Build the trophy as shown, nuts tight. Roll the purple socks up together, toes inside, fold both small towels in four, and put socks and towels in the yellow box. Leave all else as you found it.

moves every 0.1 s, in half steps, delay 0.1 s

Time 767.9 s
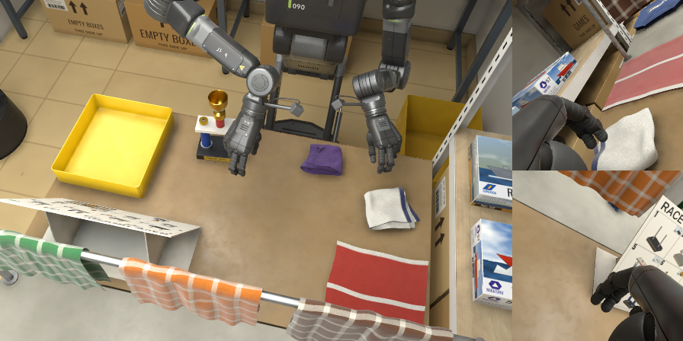C558 R494748415500600500451500413057t515511625i524583625m506583625r490540566l479539560e446674483 L586768426511593464473538588036t515478624i524428626m506427625r490460566l479461560e613774520

R493474506 L492500475504508501500t500511500i500489500m500489501
R491462506 L488500458508514500500t500516500i500485500m500485500
R489458507 L487502446510518500500t500517500i500483500m500483500
R489456507 L483502432513522501500t500516500i500484500m500484500
R489456507e490474517 L481502420513524503500m500490500
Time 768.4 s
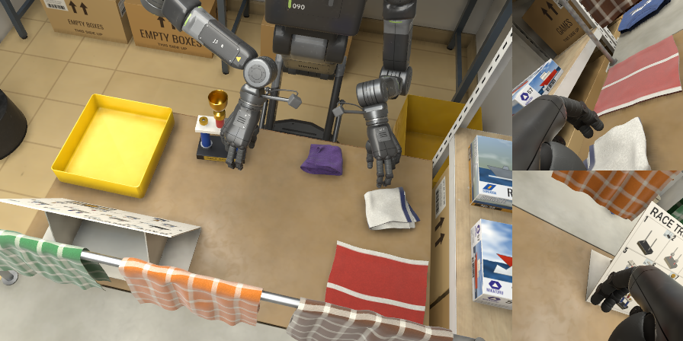C558 R492741416500600500451500413057t515511625i524583625m506583625r490540566l479539560e444671485 L583769417508595469482532593073t515497625i524408626m506409626r490460566l479461560e613773512

R489456507e492474516 L479502414515526503500i500496499
R489458507e491480514 L477502413515528503500
R491464506e493484512 L477504415515528501500
R493474506 L478504417513528501500
R497486505 L477510421513528501500
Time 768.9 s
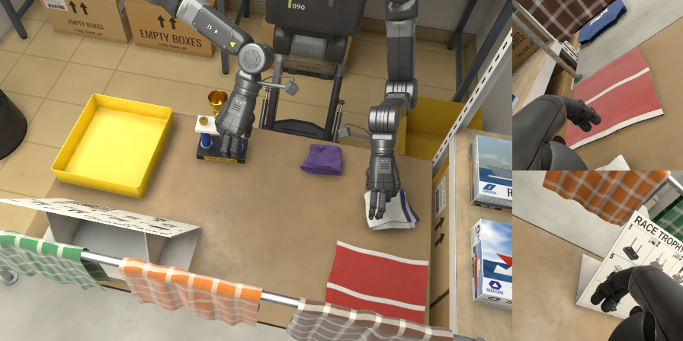C558 R490732417500600500451500413057t515511625i524583625m506583625r490540566l479539560e442666489 L577771396501598481503519598088t515505625i524402625m506402626r490460566l479461560e613766491

L475514424511530502500
L474522428510530500500
L475528432508530498500
L474532436508530498500
L475532440505530497500
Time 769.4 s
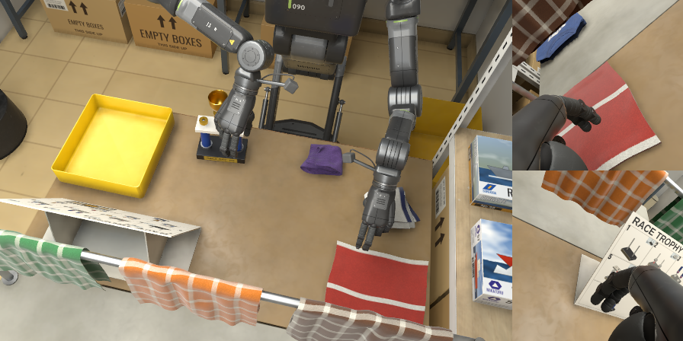C558 R489731417500600500451500413057t515511625i524583625m506583625r490540566l479539560e442665489 L571776378498600491528509596088t515505625i524402625m506402626r490460566l479461560e610756474

L477528446505528497500
L478526452504526499500
L482522459504522499500
L486518466504518499500
L488514474501514498500
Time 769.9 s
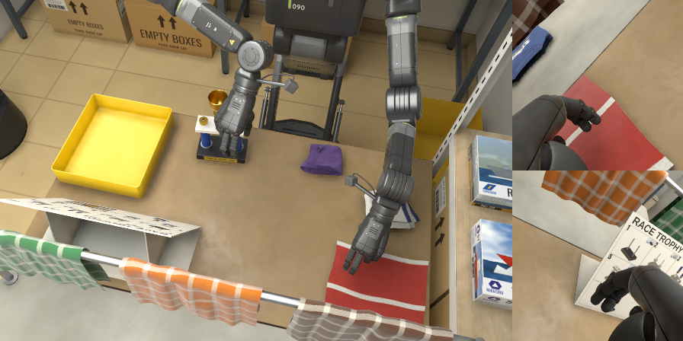C558 R489731417500600500451500413057t515511625i524583625m506583625r490540566l479539560e442665489 L566783365498600497548503587088t515505625i524402625m506402626r490460566l479461560e603744462

L491512482501510498500
L496514491500506500500
L498520499
L499522504
L501520504
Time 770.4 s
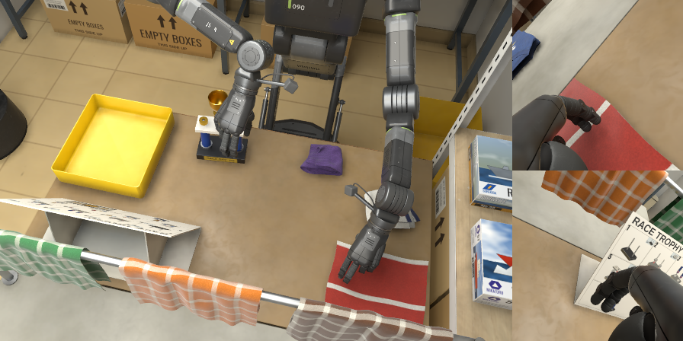C558 R489731417500600500451500413057t515511625i524583625m506583625r490540566l479539560e442665489 L564788361499600499554502584088t515505625i524402625m506402626r490460566l479461560e598737457

L500514502
L500510502
L500506502
L500504502
L500504502
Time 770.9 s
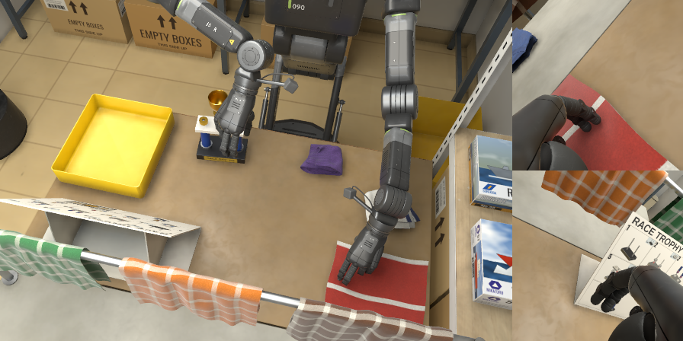C558 R489731417500600500451500413057t515511625i524583625m506583625r490540566l479539560e442665489 L564791361499600498554502584088t515505624i524402625m506402626r490460566l479461560e598737457

hold
L501504504m500499499
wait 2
L501502504501500498500m500499500
L501502504503500497500
L501502504503500497500
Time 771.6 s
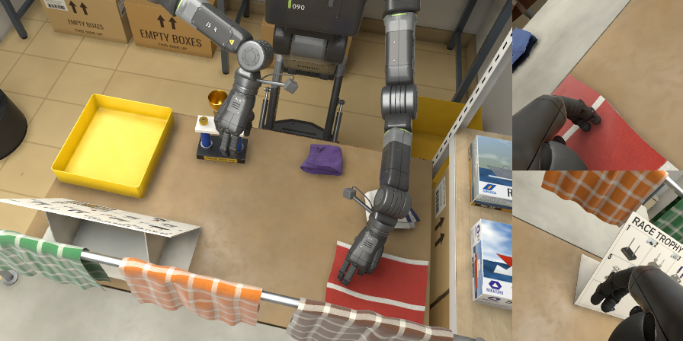C558 R489731417500600500451500413057t515511625i524583625m506583625r490540566l479539560e442665489 L564791361499600499554502584089t515505624i524402625m506402625r490460566l479461560e597737456

Lt500499500m500499501
L495502505
L491502506t500499500
L484504510i500500501
L478504511
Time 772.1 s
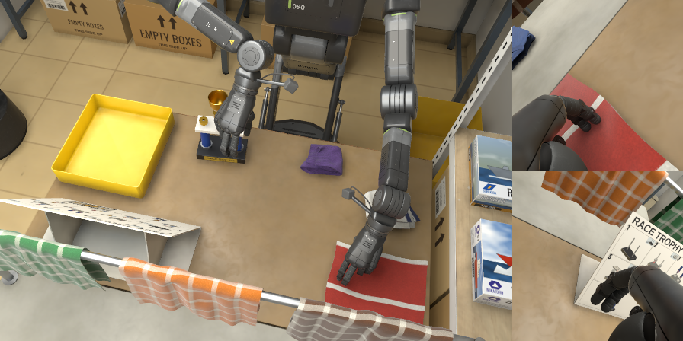C558 R489731417500600500451500413057t515511625i524583625m506583625r490540566l479539560e442665489 L564791362500600500554500584088t515505624i524401625m506401625r490460566l479461560e597736456

L471504515
L465504519i500501500
L460504522
L456504523
L452504522
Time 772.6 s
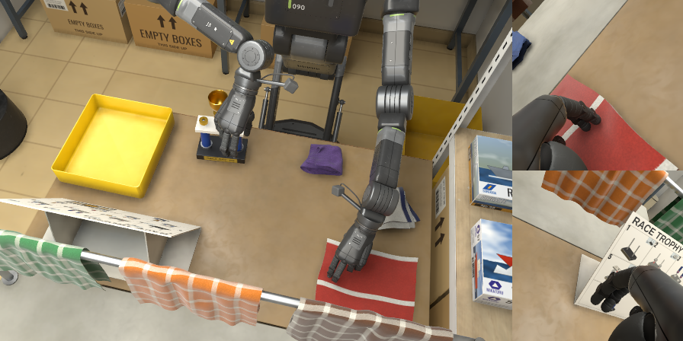C558 R489731417500600500451500413057t515511625i524583625m506583625r490540566l479539560e442665489 L557791364500600499554500584088t515504624i523401626m506401625r490460566l479461560e594739458

L452504522
L452504524t501500500
L452504524m501500500
L452504524
L454504522i501501499
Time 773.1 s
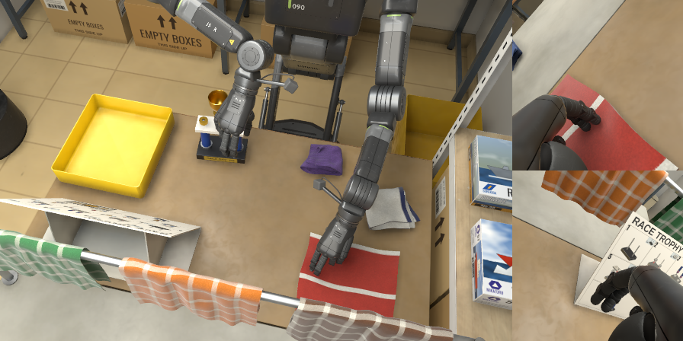C558 R489731417500600500451500413057t515511625i524583625m506583625r490540566l479539560e442665489 L545791368500600499554500584088t515505624i523401626m506401625r490460566l479461560e590742460

L452502524t501500500
L454502523
L452504524m500501500
L454504523
L455502525i500499500
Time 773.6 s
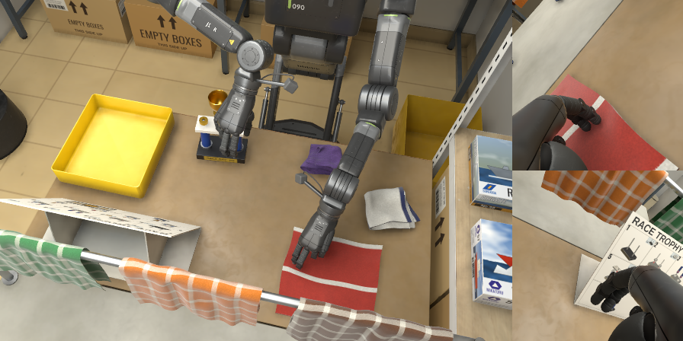C558 R489731417500600500451500413057t515511625i524583625m506583625r490540566l479539560e442665489 L534791373500600500554500584088t515505624i524402625m506401625r490460566l479461560e584743462

L457502525i499499501
L455502525m501500501
L455502525e484496502
L455502527e491494498
L458504529m501500500e495492497
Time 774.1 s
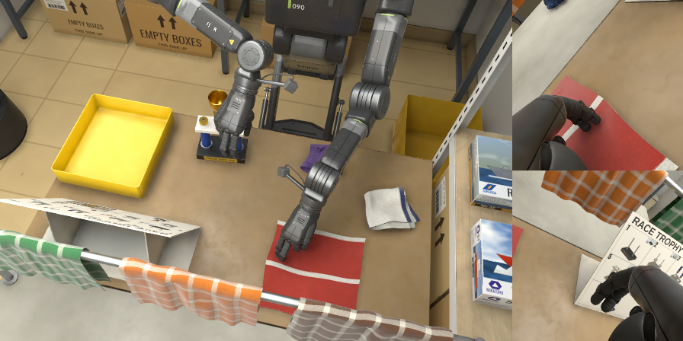C558 R489731417500600500451500413057t515511625i524583625m506583625r490540566l479539560e442665489 L523791378500600500554500584088t515505624i523401626m506401625r490460566l479461560e579743463

L460504528e493492496
L463504525e493492496
L466502523i501501500e492490494
L470502522t500500501e494490493
L476502518e494490493
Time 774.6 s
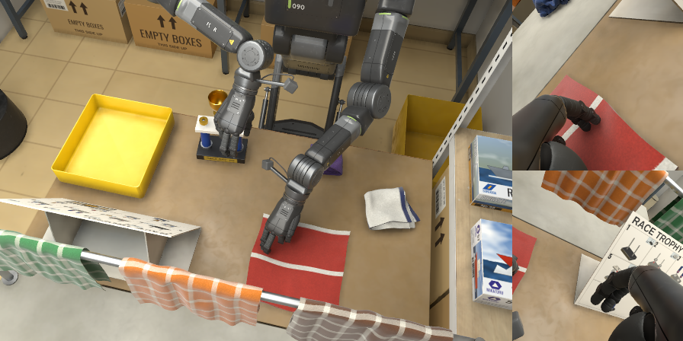C558 R489731417500600500451500413057t515511625i524583625m506583625r490540566l479539560e442665489 L513791383500600499554500584088t515505624i523401626m506401625r490460566l479461560e578742463

L481504515e495492495
L486504512t501500500m500501500e497492495
L492504510t501495501i500503500m500504500r500500499l500500499e499494496
Lt501488502i499506501m500507500r500500497l501500497
Lt501484502i499508501m500508500
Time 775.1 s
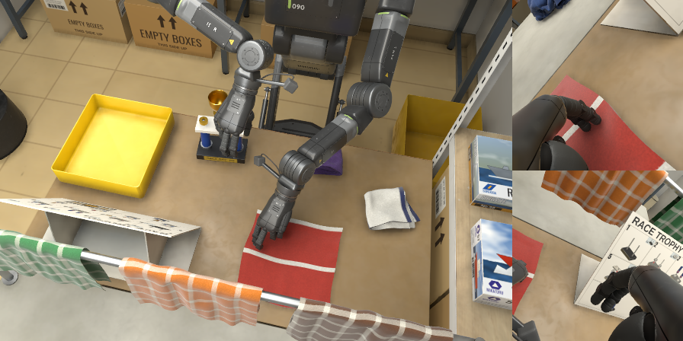C558 R489731417500600500451500413057t515511625i524583625m506583625r490540566l479539560e442665489 L508791386500600500554500584088t514505625i524402625m506402625r490460565l479461560e578740461

Lt501489501i500506501r500500497l501499497
Lt501497500i500502500m500502500r500500497l501500497
Lt500501499l500500498
Lt500503499m500499500r500500497l500500498
Lt500504499r499499499l500499499
